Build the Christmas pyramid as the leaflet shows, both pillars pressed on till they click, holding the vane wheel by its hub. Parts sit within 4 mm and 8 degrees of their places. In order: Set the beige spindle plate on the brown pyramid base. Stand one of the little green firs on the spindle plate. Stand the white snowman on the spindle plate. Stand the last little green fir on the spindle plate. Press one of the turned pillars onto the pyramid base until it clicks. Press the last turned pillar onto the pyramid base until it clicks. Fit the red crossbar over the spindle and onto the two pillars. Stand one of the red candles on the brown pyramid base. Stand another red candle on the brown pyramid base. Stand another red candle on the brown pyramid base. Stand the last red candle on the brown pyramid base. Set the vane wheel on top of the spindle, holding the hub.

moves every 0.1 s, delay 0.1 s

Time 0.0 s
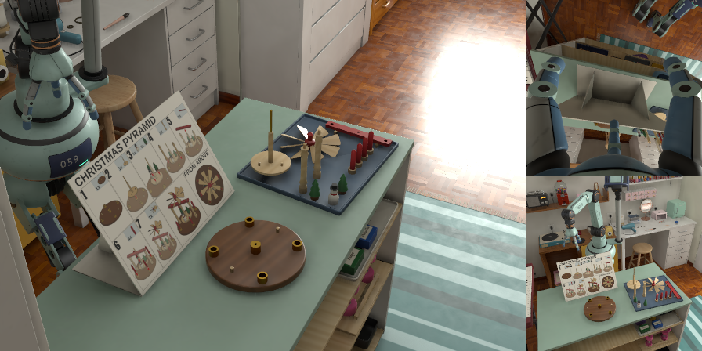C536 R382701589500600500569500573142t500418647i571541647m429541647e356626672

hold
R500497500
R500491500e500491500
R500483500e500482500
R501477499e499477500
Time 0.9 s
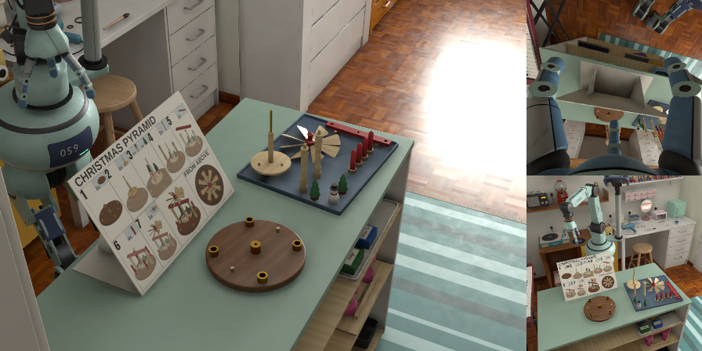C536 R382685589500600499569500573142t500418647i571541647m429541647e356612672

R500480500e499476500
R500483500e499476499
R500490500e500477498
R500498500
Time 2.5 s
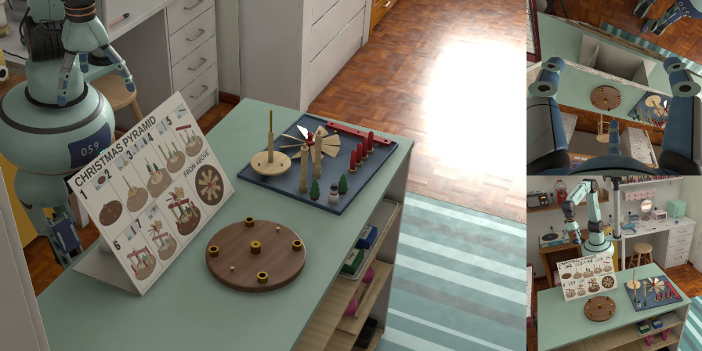C536 R410678576500600500558500581142t500418647i571541647m429541647e371601657

B558493546
B551494541
B541495533
B530497524
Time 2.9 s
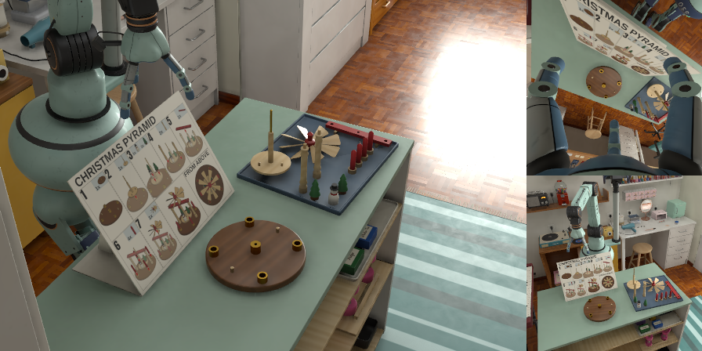C536 R443678566500600500546500589142t500418647i571541647m429541647e395601639

B516498513
hold
hold
hold
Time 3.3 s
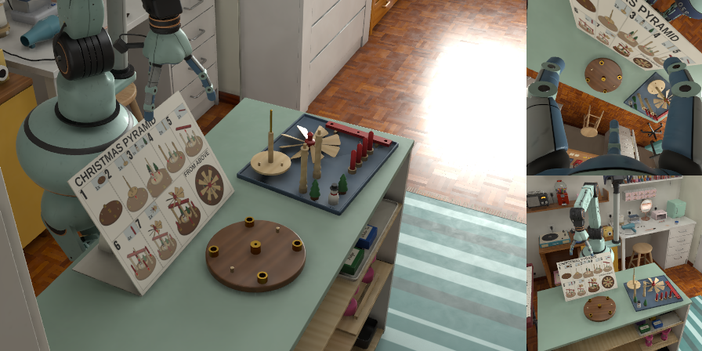C536 R448678566500600500544500590142t500418647i571541647m429541647e399601636

hold
hold
hold
hold
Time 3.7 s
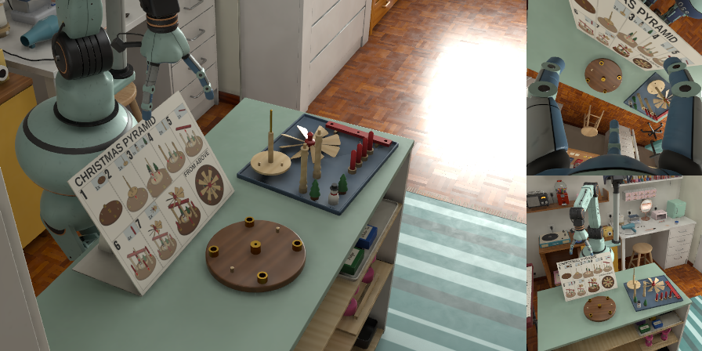C536 R448678566500600500544500590142t500418647i571541647m429541647e398601637

R504500508t500504500i496498500m504498500
R510501517t500512500i490494500m510494500
R516507529i490494500m510494500
R521514537t500510499i491495499m509495499
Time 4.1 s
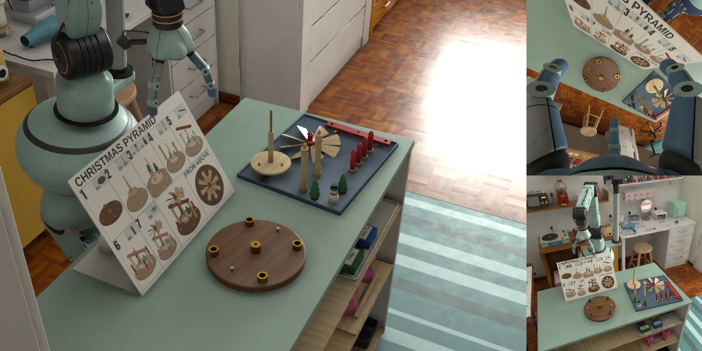C536 R451679571500600500544500590132t500426647i564537647m436537647e397601638

R524519541t500507500i491495500m509495500
R526521541t500506500i490495500m510495500
R527522541t500505500i490494500m510494500
R528524541t500506500i491494500m509494500
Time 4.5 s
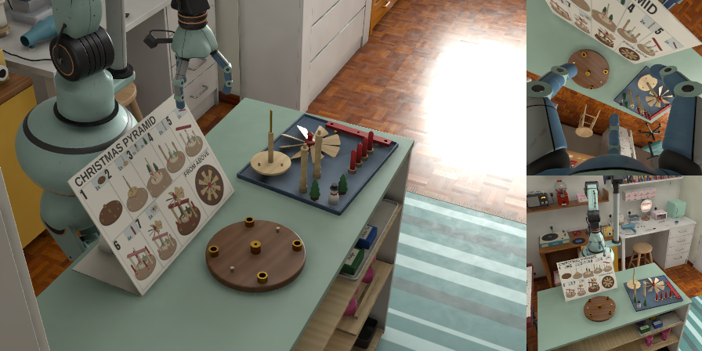C536 R463688591500600499544501590106t500436647i551530647m449530647e396601641

R528524541t500507500i496498500m504498500
R528523540t500508500i496498500m504498500
R528524540501501499500i499500500m501500500
R529525539t500505500i487493499m513493499
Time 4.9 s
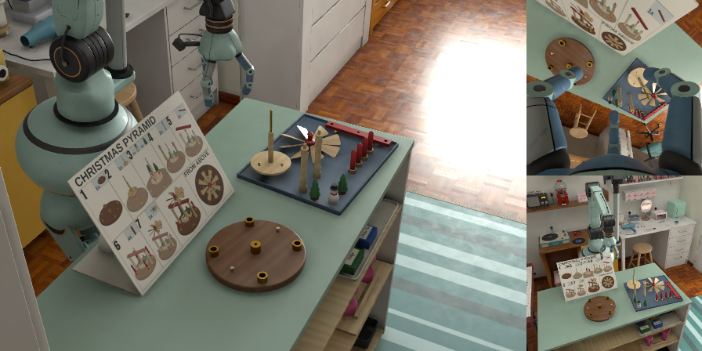C536 R474698606500600499544501590093t500444647i546527647m454527647e400601640

R530525537t500501500i499499500m501499500
R531526537501500500500t500499500i499499500m501499500
R532527537t500502500i505503500m495503500
R532527535t500502500
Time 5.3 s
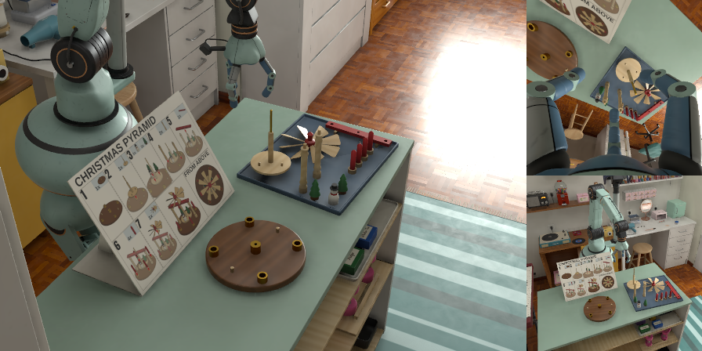C536 R487709623499600499545501589086t500446647i543525647m457525647e411604639

R528525530i502501500m498501500
R525524524
R517518515
R509512508
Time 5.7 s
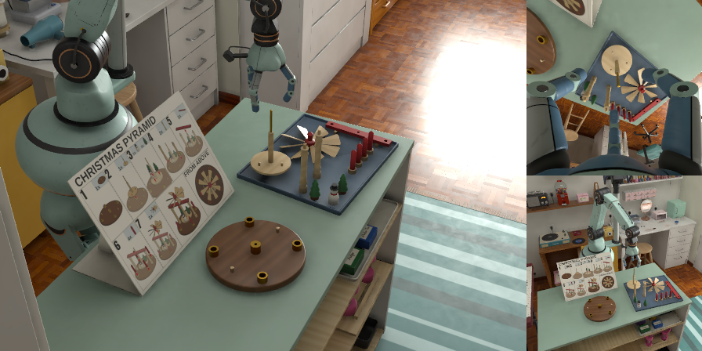C536 R499719635499600500545501589088t500448647i545526647m455526647e424609641

R504507503
R502504501
R501502500
hold
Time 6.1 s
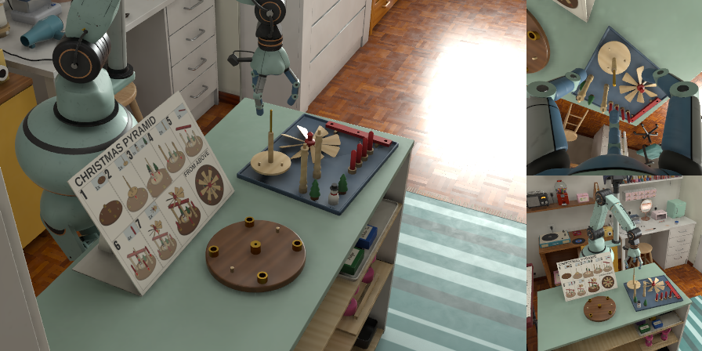C536 R500722636500600500545500589088t500448647i545526647m455526647e428611641

hold
R501510500t500506500i495497500m505497500
R502521500t500512500i490494500m510494500
R502530500t500512500i490494500m510494500
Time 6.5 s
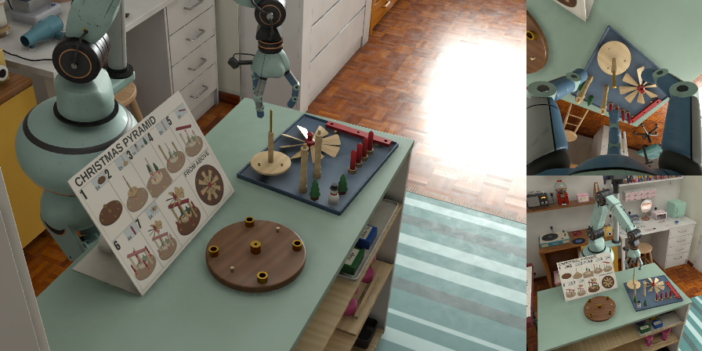C536 R501725636500600500545500589083t500450647i543525647m457525647e429611641

R501534500t500512500i490494500m510494500
R500535500t500512500i489494500m511494500
R500533500t500512500i489494500m511494500
R500525500t500513500i489494500m511494500
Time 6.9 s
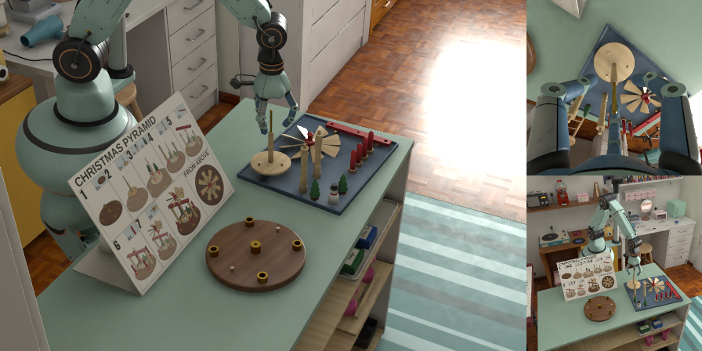C536 R501740636499600500545500589054t500466647i531518647m469518647e437616640

R500516500t500513500i489494500m511494500
R500508500t500513500i489494500m511494500
R500505500t500513500i489493500m511493500
Rt500506500i490494500m510494500
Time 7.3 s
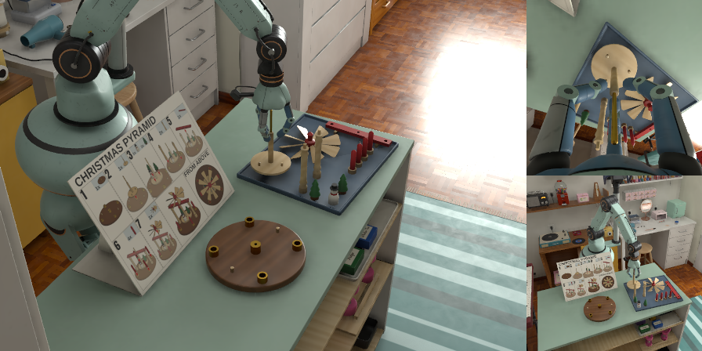C536 R501746636500600500545500589024t500482647i518511647m482511647e442620640

Rt500505500i495497500m505497500
Rt500503499i497498499m503498499
Rt500508497i492496495m508496495
Rt500511494i487492491m513493491
Rt500510495i488493493m512493493
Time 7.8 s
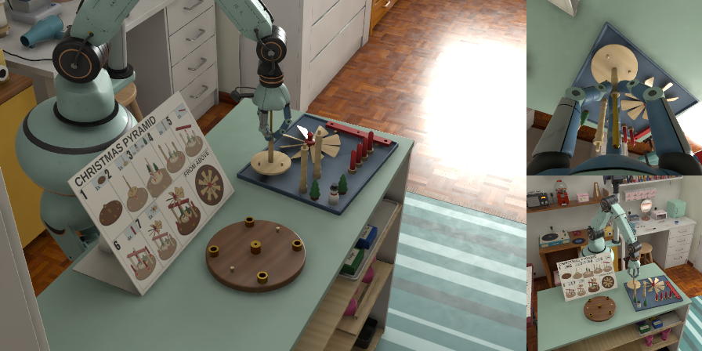C536 R501747636500600500545500589010t500488647i512507647m488507647e442620640

R500499500
R500492500t500511495i486492492m514492492
R500484499t500512494i485491491m515491491
R499481497
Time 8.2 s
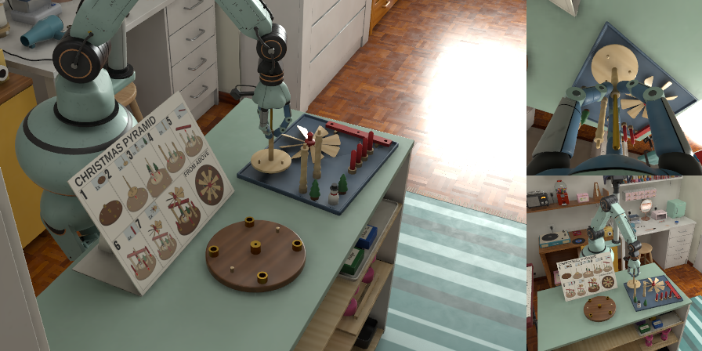C536 R501743636500600500545500589008t500489646i511507646m489507646e440618640

R499481492
R497485478
R496489463t500511494i485492491m514492491
R495492452500501500500
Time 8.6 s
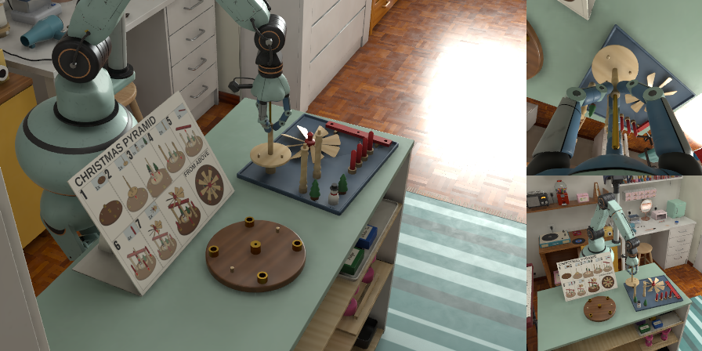C536 R500737629500600500545500589008t500489646i511507646m489506646e436616638

R494494447
R494495445499502500500
R494496444499503500500
R494496444499503500500
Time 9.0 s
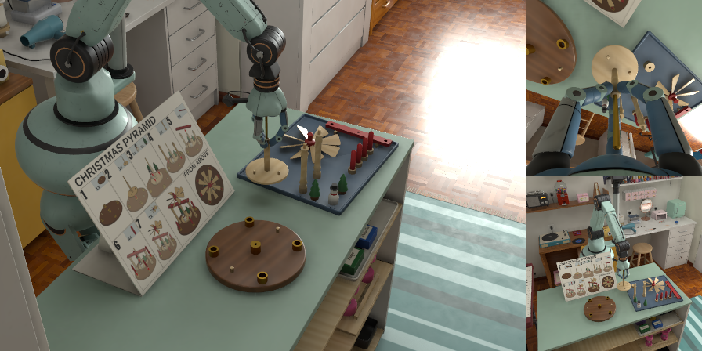C536 R498734606500600500547500588008t500490646i511507646m489507646e434616630

R494497444499503500500m515492491
R494497445499503500500
R494497446500503500500
R494497444
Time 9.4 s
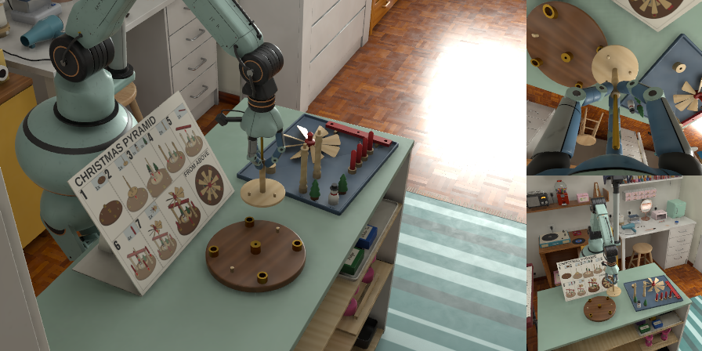C536 R495733582500600500551499586008t500490646i511507646m489507646e434619620

R494498445499502500500
R495500449
R496501456
R497503470
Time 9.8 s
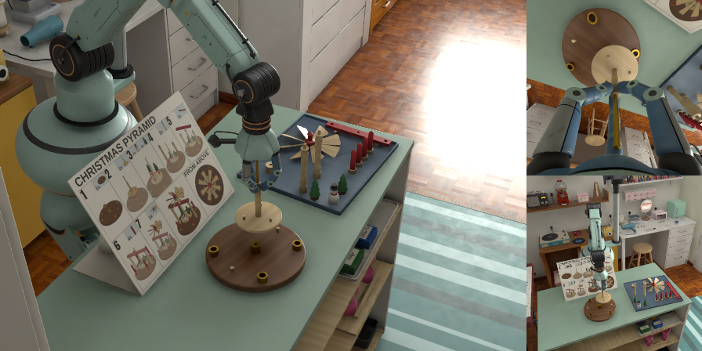C536 R492732559500600501553499585008t500490646i511507646m489507646e435625609

R498505483
R499505493
R500503497
hold
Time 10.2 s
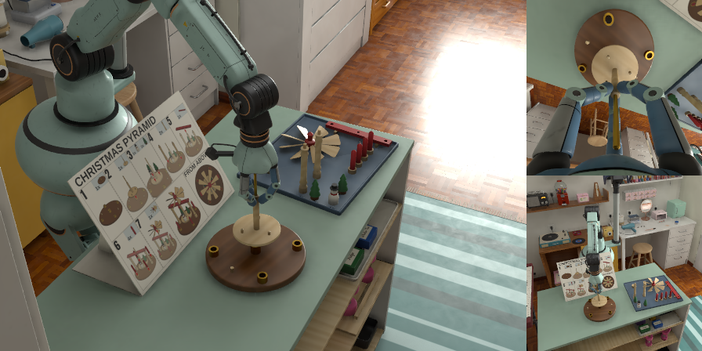C536 R491734552500600500553500585008t500490646i511507646m489507646e436629604

R500501500
hold
Rt500512493i484492490m516493491
hold
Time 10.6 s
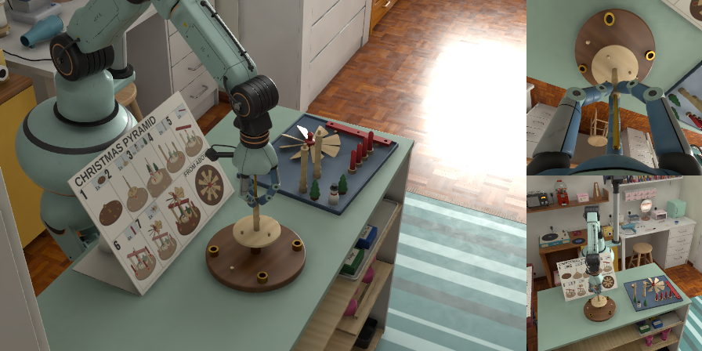C536 R491735552500600500553500585008t500490646i511507646m489507646e436629604

R500503501500500501500
R499506501501500502500
R499508500
R500509499
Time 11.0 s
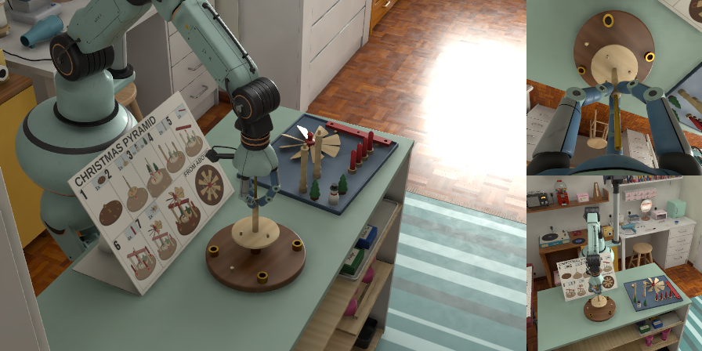C536 R491737552499600501553500585008t500490646i511507646m489507646e437630603

R500510500
R500510501
R500510500
R500509500
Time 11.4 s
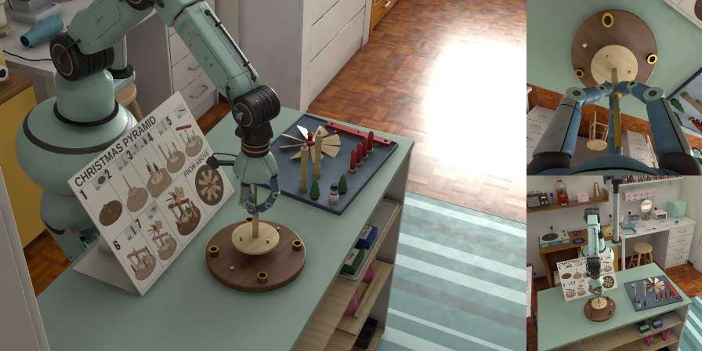C536 R491741552499600501553500585008t500490646i511507646m489507646e438631602

R500507500
R500504500
hold
hold
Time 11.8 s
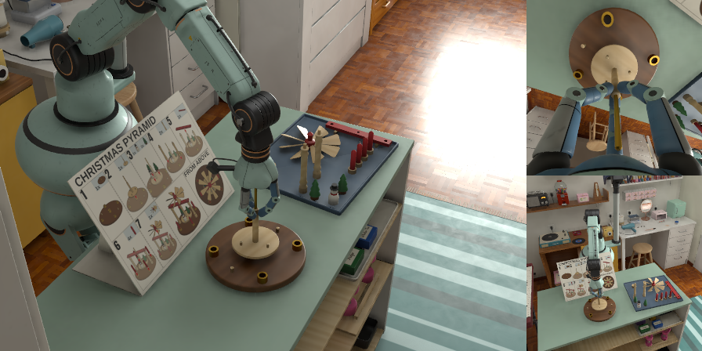C536 R491743552499600501553500585009t500490646i512507646m489507646e439633602

Rt500508496i488494494m512494494
R500499500t500503499i496498498m504498498
Rt500499500i501500500m499500500
R500498500t500497500i503502500m497502500
R500489500t500495500i504502500m496502500
R500479500t500481500i515508500m485508500
R499472500t500471500i524513500m476513500
R500468500t500465500i529516500m470517500
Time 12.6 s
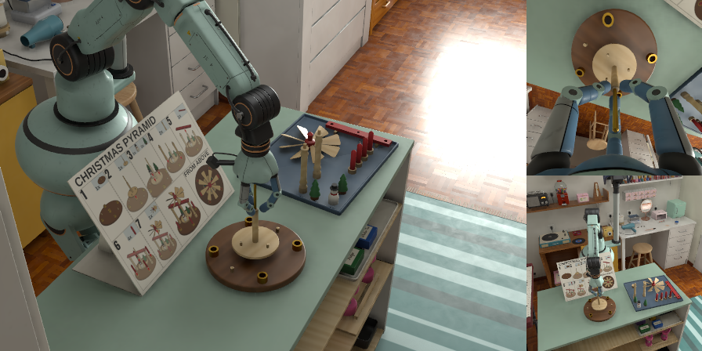C536 R491739552499600501553500585021t500483646i517510647m484510646e437631603

R500466500m478512500
R501466501500501501500
R504470504499504501500
R510475509498508500500
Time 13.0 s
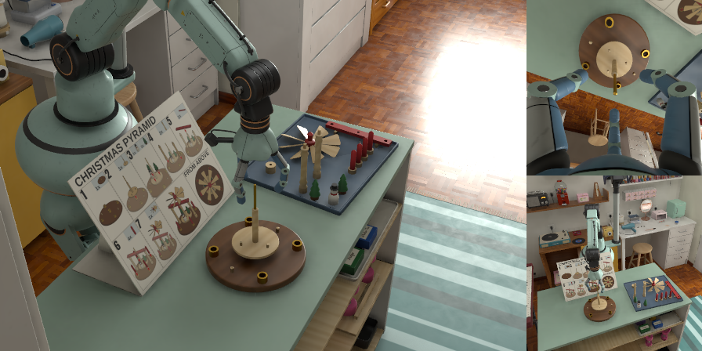C536 R491724552499600500554500584085t500449646i544525647m456525647e434626606

R522483519497516500500
R532490530495524500500
R536498534494531499500
R535503534493535498500
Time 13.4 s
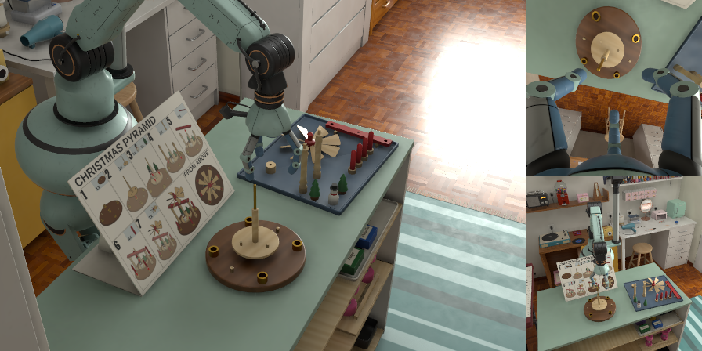C536 R500716560498600496572505570088t500448646i545526647m455526647e436624612

R532506533493536497500
R529506530492536496500
R527507529492536495500
R525509528492536494500
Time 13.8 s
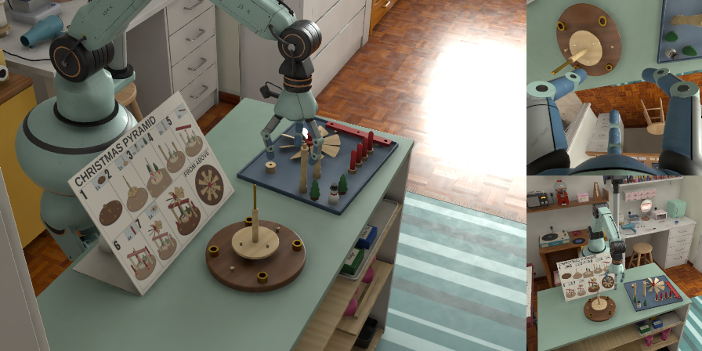C536 R514718574497599486597506522088t500448646i545526647m455526647e443626619

R525510528492536493500
R524510528492536492500
R523510527492535491500
R523512527492535490500
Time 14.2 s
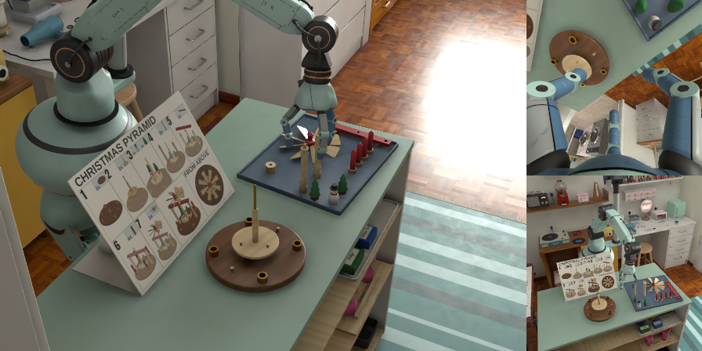C536 R526722587495597474593494463088t500448646i545526647m455526647e452632628

R522514527492535489500
R522516527492534489500
R522519527491534488500
R522523528491533487500
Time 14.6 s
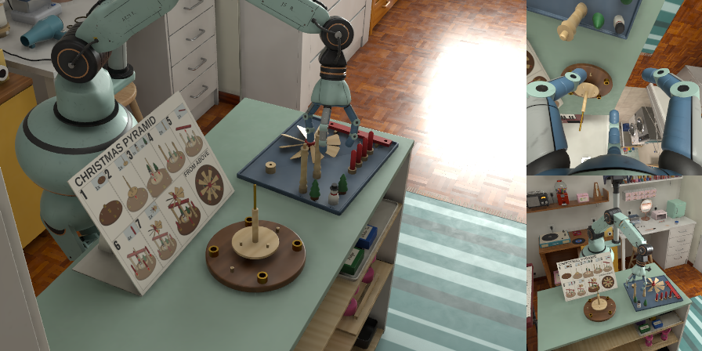C536 R535728598495594466565478427088t500448646i545526647m455526647e458638633

R522528529491533486500
R521534528491532485500
R517539522492528486500
R511539515494522489500
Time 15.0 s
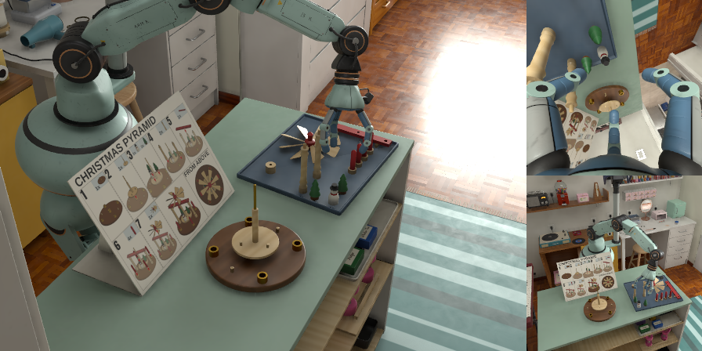C536 R545740610494590456517458411088t500448646i545526647m455526647e468651641

R505530508496514492500
R502518503498506495500
R500509501499503498500
R500505501500501499500
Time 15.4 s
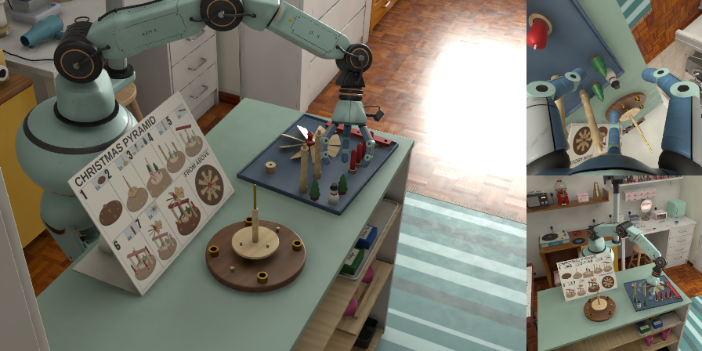C536 R548753614494587452491452413088t500448646i545526647m455526647e472661644

hold
hold
R500500499
hold
